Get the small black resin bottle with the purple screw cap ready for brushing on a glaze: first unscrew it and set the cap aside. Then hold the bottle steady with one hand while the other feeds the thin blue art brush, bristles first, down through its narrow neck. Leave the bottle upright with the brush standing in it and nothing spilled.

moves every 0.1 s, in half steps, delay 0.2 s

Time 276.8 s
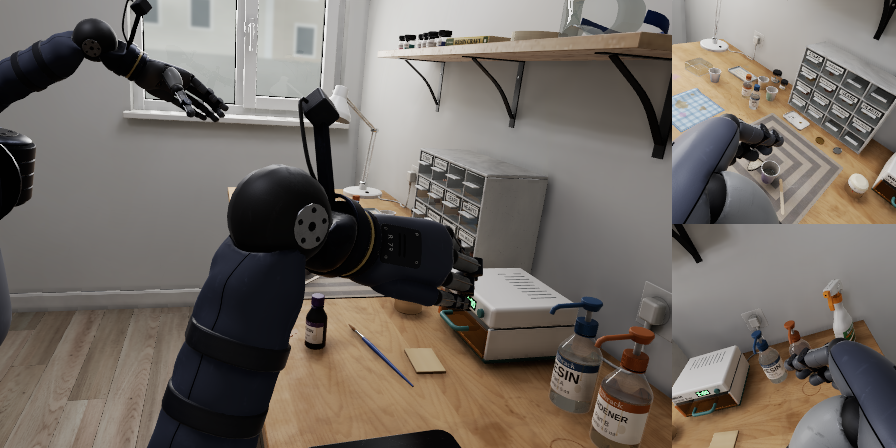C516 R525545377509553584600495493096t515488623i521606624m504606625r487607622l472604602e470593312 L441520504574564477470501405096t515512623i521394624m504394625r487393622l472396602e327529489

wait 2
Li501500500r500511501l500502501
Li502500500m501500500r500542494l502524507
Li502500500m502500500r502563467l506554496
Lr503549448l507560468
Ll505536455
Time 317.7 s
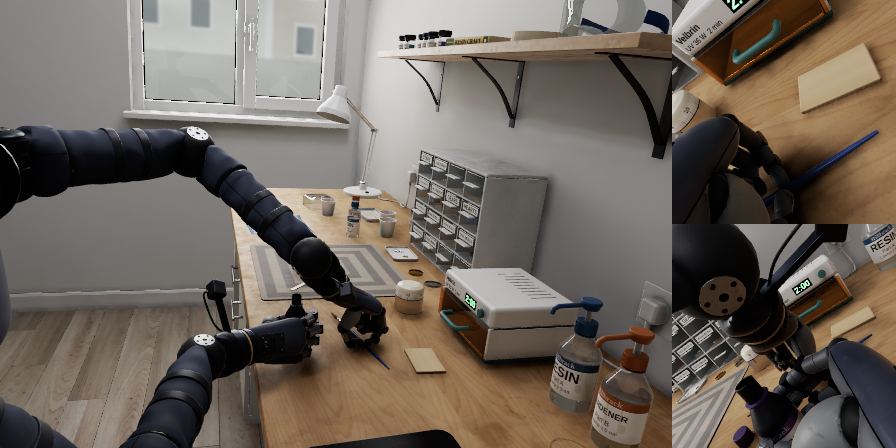C516 R492608465515522596598485488033t515521625i521569626m504569625r488565621l472564610e456602343 L525623470506600503411506455000t517464605i519447607m507456567r490460560l479461554e437539491

L498466501497500497500
L493452502489500495500t501497499i501504498m500499499r499499499l500499499
L487442500482502491500
L483436501476502489500
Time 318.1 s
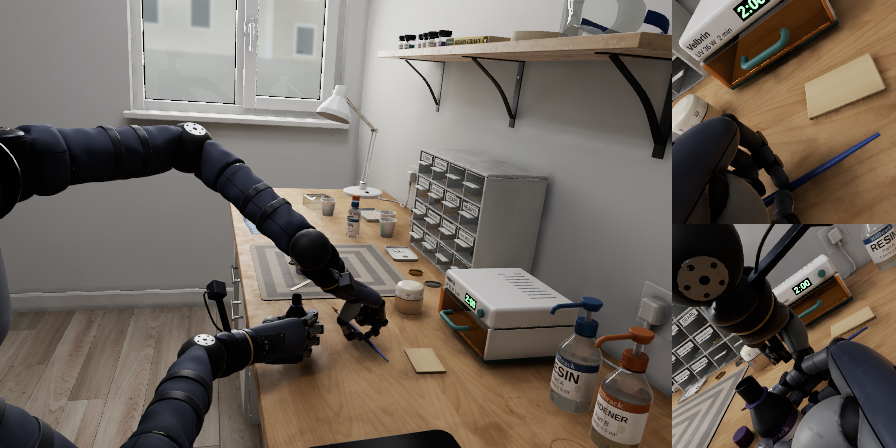C516 R492608465515522596598485488033t515521625i521569626m504569625r488565621l472564610e456602343 L524618470507600500411506454000t517464605i519447608m507456565r490459558l479460553e436537493

L481434501470500487500e442478535
L479434500469500485500
L479432502469500485500
L479432502469500485500
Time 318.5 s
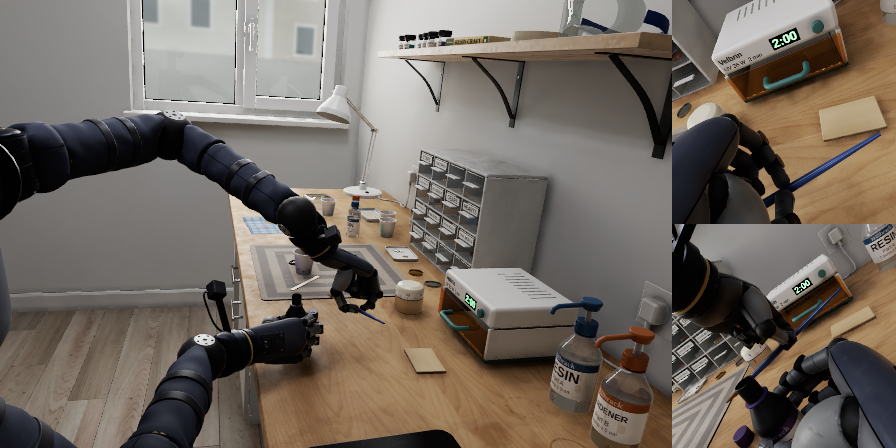C516 R492608465515522596598485488033t515521625i521569626m504569625r488565621l472564610e456602343 L521604469516597481411505454000t518464606i519447608m507456564r490459558l478459552e425533500

L479434502467502484500
L479436500467502484500
L479438500469500485500e447496516
L477444500469500485500
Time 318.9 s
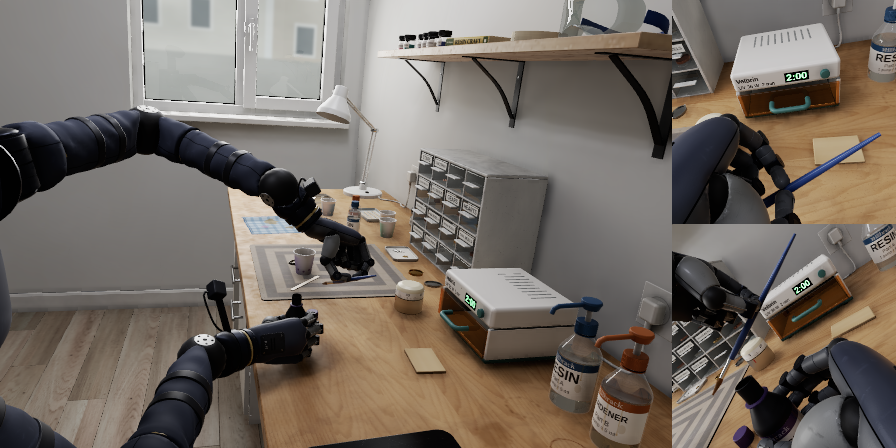C516 R492608465515522596598485488033t515521625i521569626m504569625r488565621l472564610e456602343 L517589469527587459412505453000t518464606i519447608m507456564r490459558l478459552e410532507

L475454499467502484500
L475462499467502484500
L473468498469500487500
L471470498469500487500
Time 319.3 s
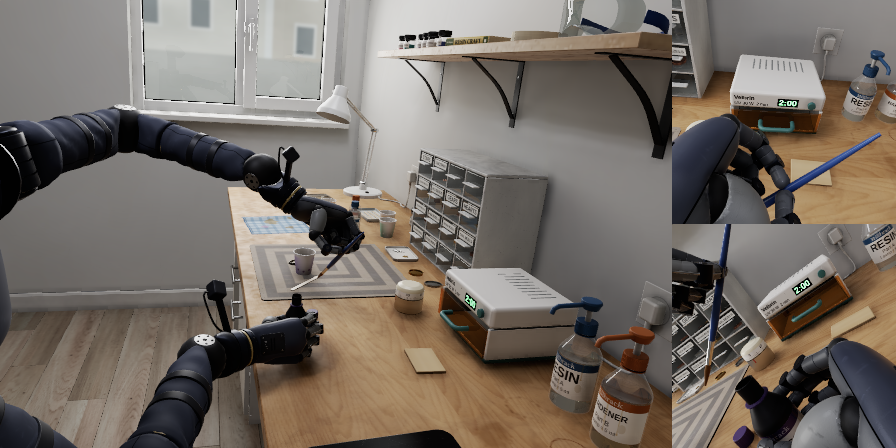C516 R492608465515522596598485488033t515521625i521569626m504569625r488565621l472564610e456602343 L512576468536571439412504452000t518464606i519447608m507456564r490459558l478459552e399533510

R501500498 L471472498467502484500
L474472497468502482500
L476474497469500485500
L478478498472500488500
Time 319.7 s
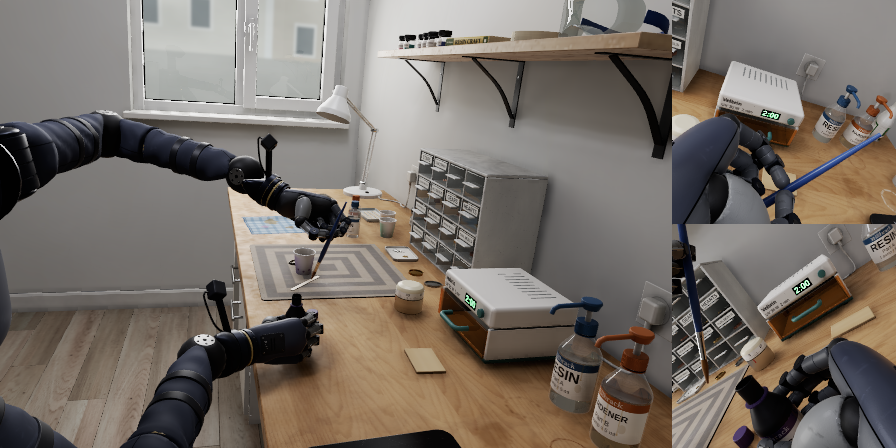C516 R492608465515522596598485488033t515521625i521569626m504569625r488565621l472564610e456602343 L506569467543549424412503452000t518464606i519447608m507456564r490459558l478459552e388536512

L480480496476500489500
L483484495480500490500
L487490496485502494500
L490492499487502494500
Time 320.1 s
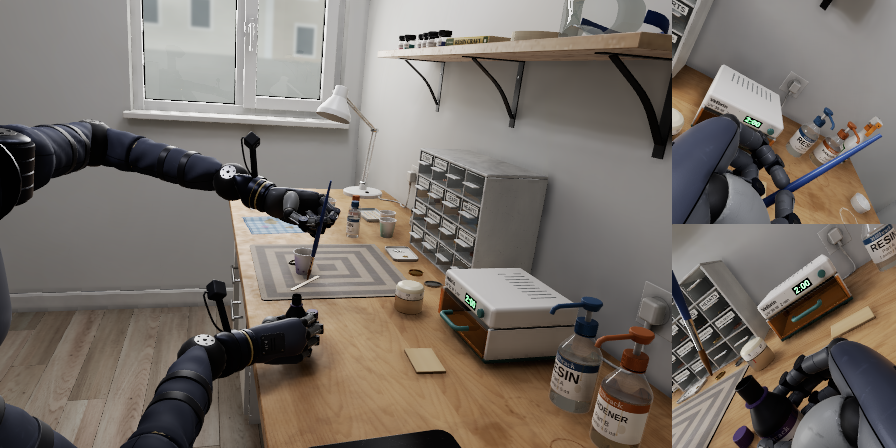C516 R492608465515522596598485488033t515521625i521569626m504569625r488565621l472564610e456602343 L502563466547529417413501451000t518464606i519447608m507456564r490459558l478459552e381541512

L491494495489500495500
L492496493489500495500
L490494497490500493500
L488496497489502495500
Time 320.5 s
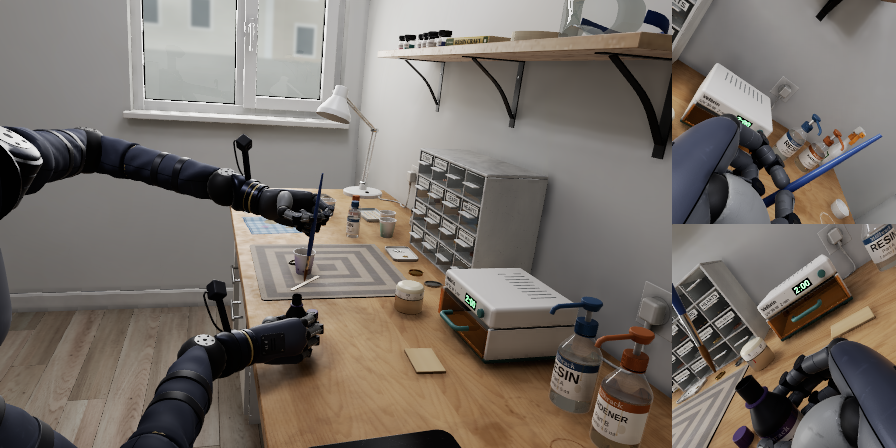C516 R492608465515522596598485488033t515521625i521569626m504569625r488565621l472564610e456602343 L499561466548519414413501451000t518464606i519447608m507456564r490459558l478459552e378545512

L486500498487502494500
L486502498486500492500
L485504500487498494500
L485504500489500495500
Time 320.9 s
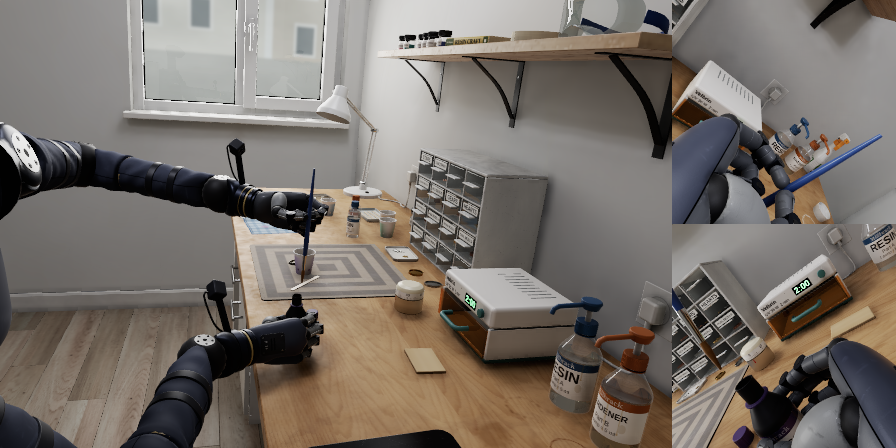C516 R492608465515522596598485488033t515521625i521569626m504569625r488565621l472564610e456602343 L496560465548509413412500452000t518464606i519447608m507456564r490459558l478459552e375552510

L488506499491500495500
L492504498495500496500
hold
Rt499521495i500489497r500499500 L500500500
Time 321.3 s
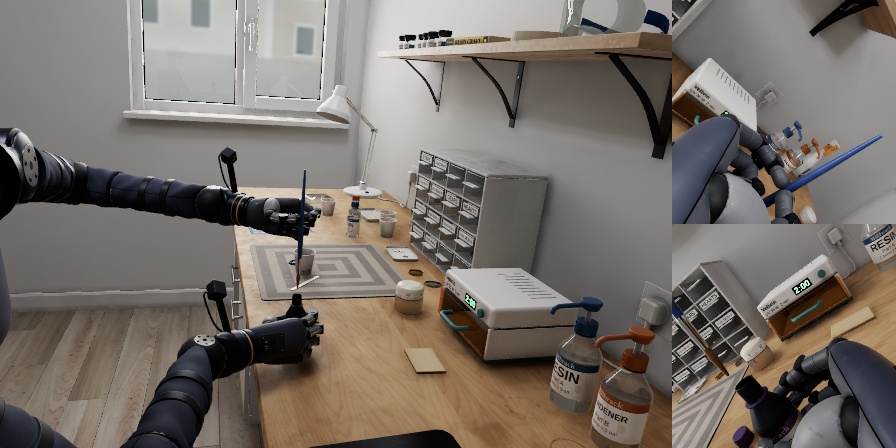C516 R492608465515522596598485488033t515521625i521569626m504569625r488565621l472564610e456602343 L494561465548501412412500452000t518464606i519447608m507456564r490459558l478459552e371561508

hold
hold
Rt500522494i499488497r500498500 L501502498498500501500
R500500500 L501504498496500501500e499514496
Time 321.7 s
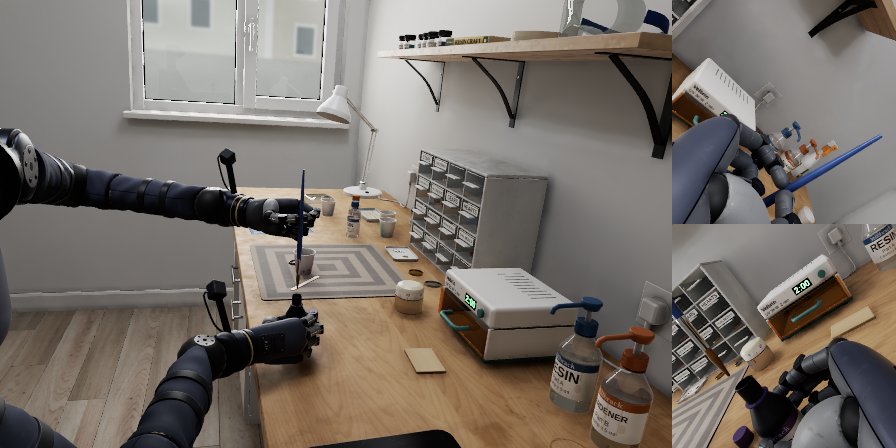C516 R492608465515522596598485488033t515521625i521570626m504569625r488565622l472564610e456602343 L493561465548500412412500452000t518464606i519447608m507456564r490459558l478459552e370563508

Rt500523494 L501510498494500500500e498526491
Rt500525494i499486497m500493498r501497499 L500516500e499528489
Rt500526493 L500520500498500499500
L500522500498500499500
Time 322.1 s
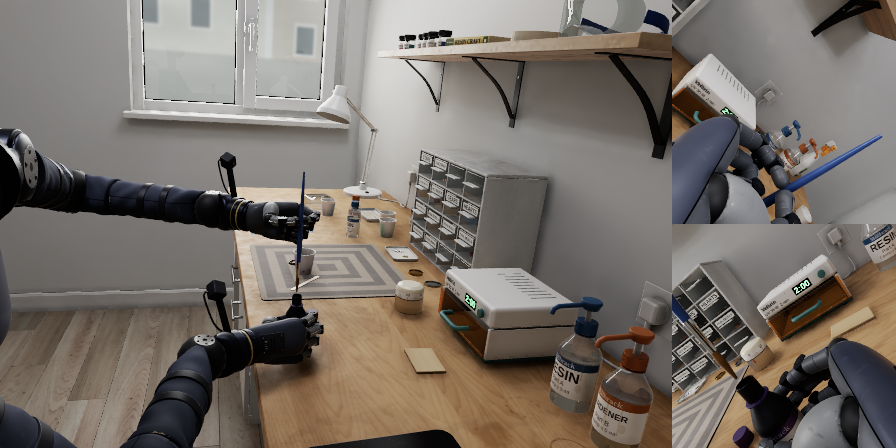C516 R492608465515522596598485488033t515521625i521570626m504569625r487565622l472564610e456602343 L493563465548497412412498452000t518464606i519447608m507456564r490459558l478459552e370565507

Rt500525493r500497499 L500528500
Rt500523494i500487497 L500532500e498536485
Rr500498499 L501536498e498544479
Rt500522495m501494498 L500540500e497546476
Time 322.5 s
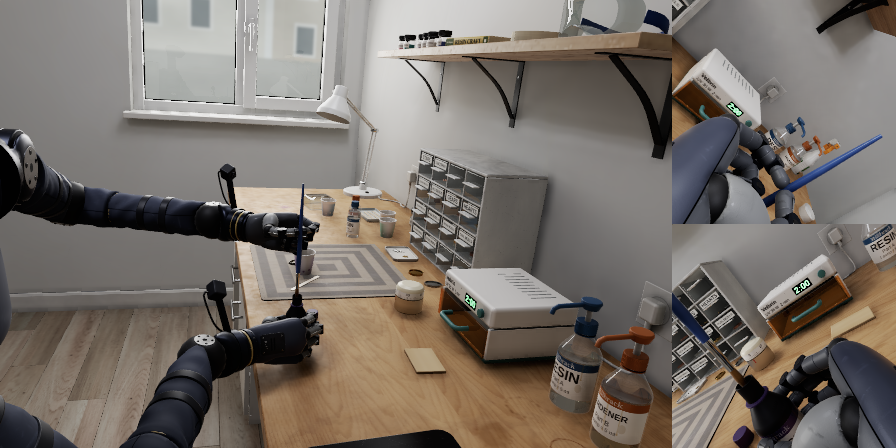C516 R492608465515522596598485488033t515521625i521570626m504569626r488565622l472564610e456602343 L493568465548496412412498452000t518464606i519447608m507456564r490459558l478459552e370571504

Ri499488497 L498544499e497546474
Rt499521495r500498500 L500546500e498546470
L500542500e499544468
L501538498e500536473
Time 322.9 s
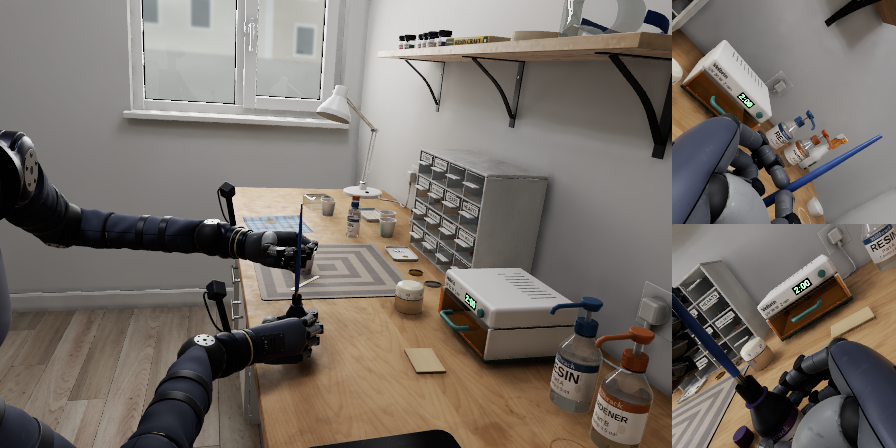C516 R492608465515522596598485488033t515521625i521570626m504569626r488565621l472564610e456602343 L493578465548496412412498452000t518464606i519447608m507456564r490459558l478459552e369582499

Rt500521495i500488497 L500532500e499526481
L500522500
Rt502521495m500495498 L500514500
L500508500
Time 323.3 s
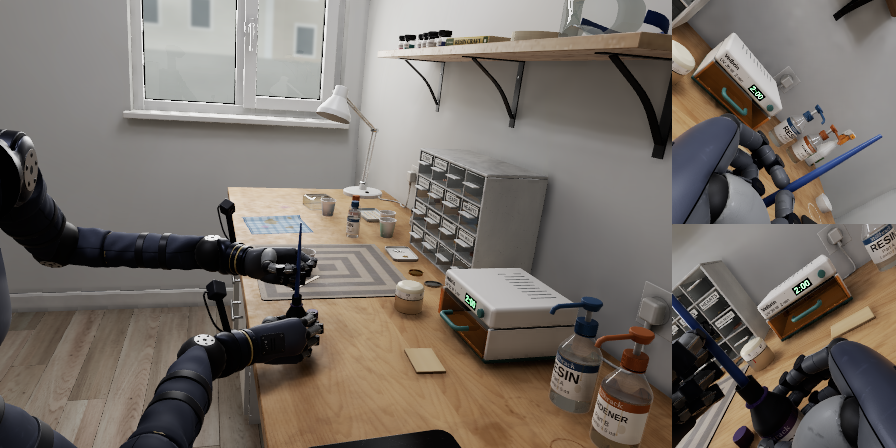C516 R492608465515522596598485488033t515521625i521570626m504569626r487565622l472564610e456602343 L493586465548496412412498452000t518464606i519447608m507456564r490459558l478459552e369590493

hold
Rt501522495i499487497r500497499
Rt501523494
Rm500494498
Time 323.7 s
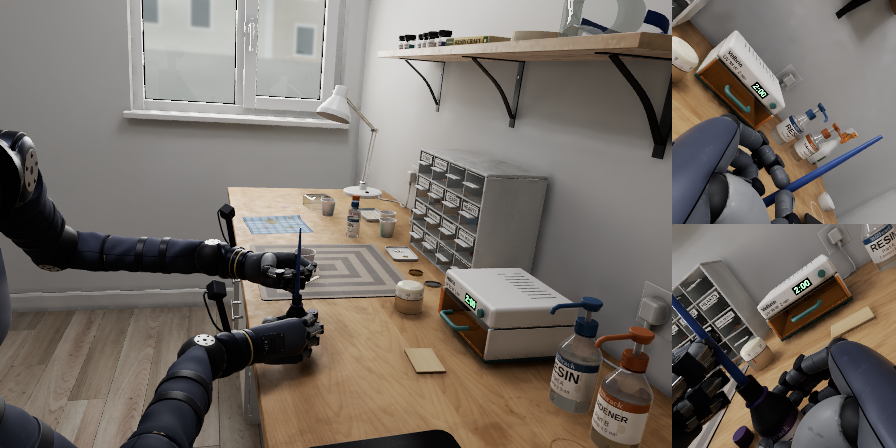C516 R492608465515522596598485488033t515521625i521570626m504570625r487565622l472564610e456602343 L493587465548496412412498452000t518464606i519447608m507456564r490459558l478459552e369591492

Li500503499r500499500
Lt500499500i500501500
Re511492499 Lt500501500i500499500r500501500
Lt500502500i500498500r500501500
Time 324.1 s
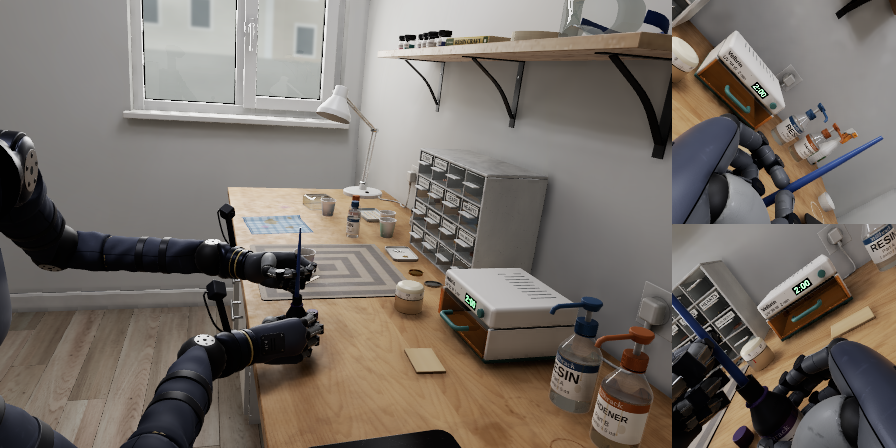C516 R492608465515522596598485488033t515521625i521570626m504569625r487565622l472564610e456602343 L493587465548496412412498452000t518464606i519447608m507456564r490458558l478459552e369591492

Lt500504501i500496499
Lt500507501i499490500m500501502r500500502l500500502
Lt499510500i498487500m500501505r500500504
Lt499506500m500501507l501503503
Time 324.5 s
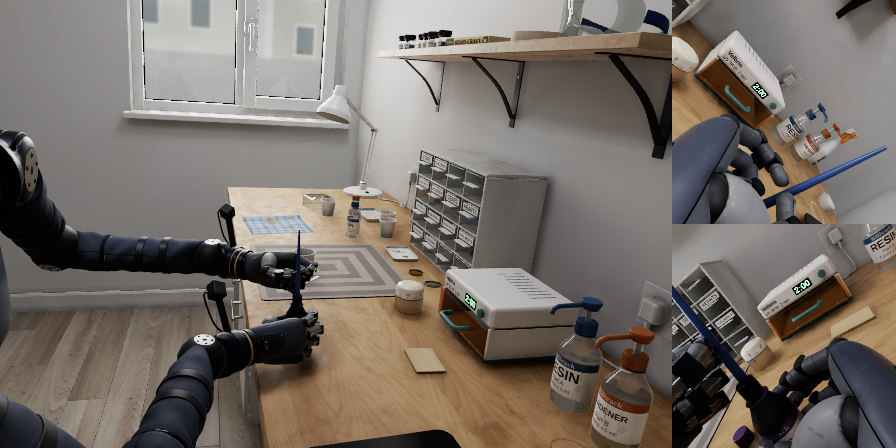C516 R492608465515522596598485488033t515521625i521570626m504569625r487565622l472564610e458601343 L493587465548496412412498452003t518467606i519444607m507456565r490459558l478459552e369591492

Lt500503500m500500506l501502503
Lm500500504r500500502l501501503
Lr500500502l500500502
Lm500500502r500500502l500500502
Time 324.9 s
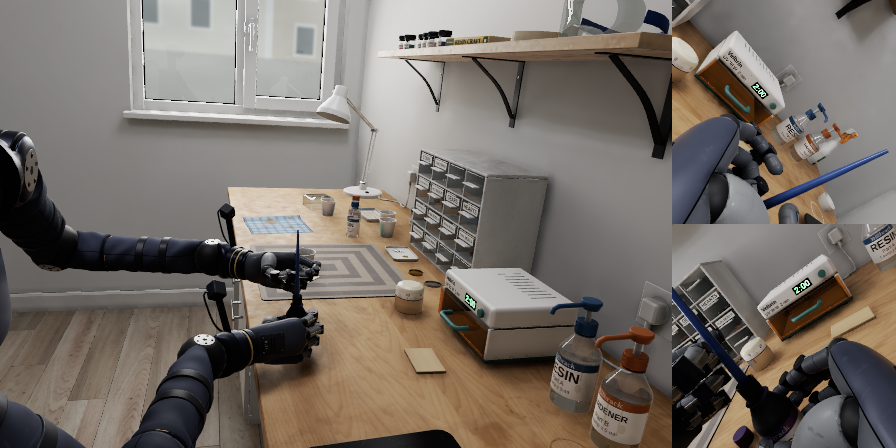C516 R492608465515522596598485488033t515521625i521570626m504569625r487565622l472564610e458601343 L493587465548496412412498452015t517474606i517432608m507457572r490459562l479461556e369591492

R500502500e510492501 Lr500500502l500500502
Lr500500502
Lr500500502
hold
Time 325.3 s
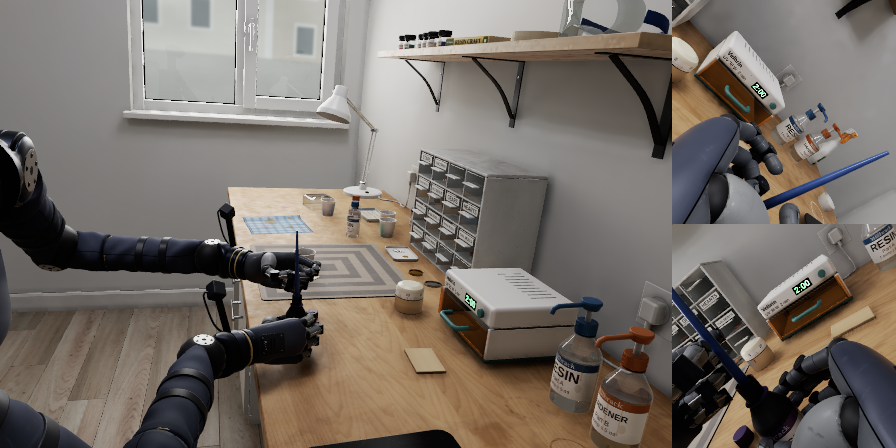C516 R492608465515522596598485488033t515521625i521570626m504569625r487565622l472564610e458600343 L493587465548496412412498452015t517475606i517432608m507457574r490459565l478461559e369591492

Rt501522495m500495499 L499500504
Rt501515497i500493498m500499499r500503500l500505501 L494496513
Rt500500499i500505499m500509500r500513501l500514501 L487494523
Rt499488499i500514499m500515500r500519500l500521500 L480490534
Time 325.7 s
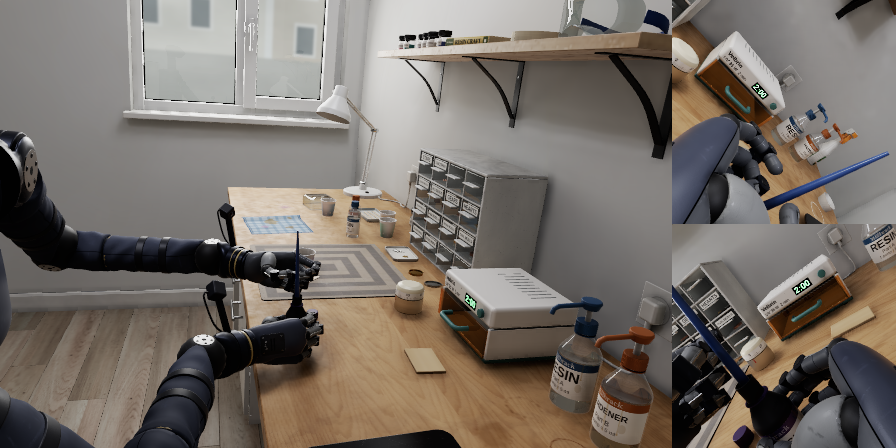C516 R492609465515522596598485488033t516521625i521570626m504570625r487565622l472564610e459600343 L493587466548496412412498452015t517475606i517432608m507457574r490459566l478461559e369591492

Rt499485500i500515500m500514500r500516500l500515499 L476484541
Rt499487500i500511500r500510499l501508499 L473476548e479494500
Rt500495500i500504500l501505499 L470470554e479490500
L467466557
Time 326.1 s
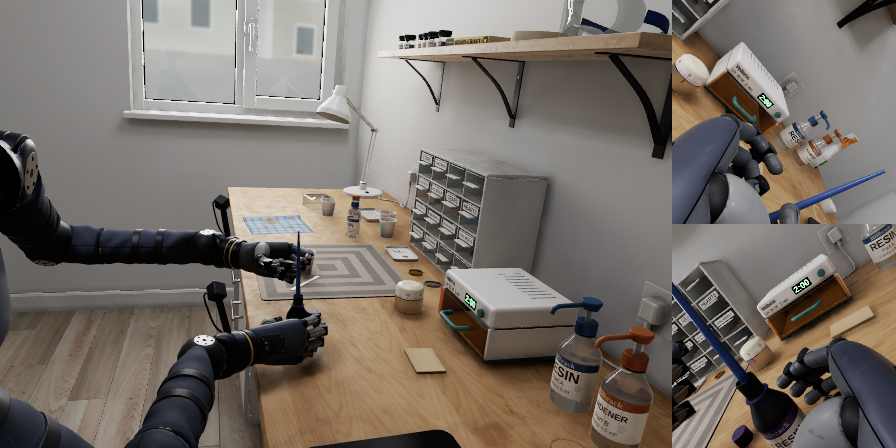C516 R492609465515522596598485488060t515510625i521585626m504585625r487584622l472585610e459600343 L488584474548497412412498452015t517475606i517432608m507457574r490459566l479461559e366589493

Ri500499500 L469462557e481484507
L474470545e490498499
L483480528e495502496
L492490514
